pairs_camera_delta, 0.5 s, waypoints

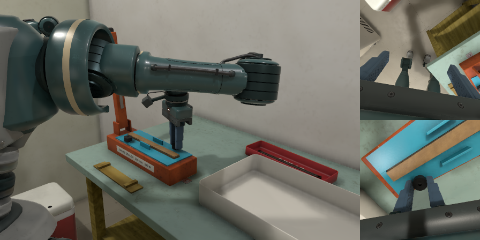R -11 68 922, -1 94 34, -42 -31 85, 26. L -424 -110 1078, -1 94 34, 99 5 -11, 110. Base. Camera 462, 0 -94 -34

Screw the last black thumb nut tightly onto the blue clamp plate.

R: position x=+0 y=-1 z=+0 rotation rx=+0.0 ry=+1.4 rz=+0.5 grip=+12 | L: position x=+0 y=+0 z=+0 | base forward=+0 left=+0 turn_left=+0.0
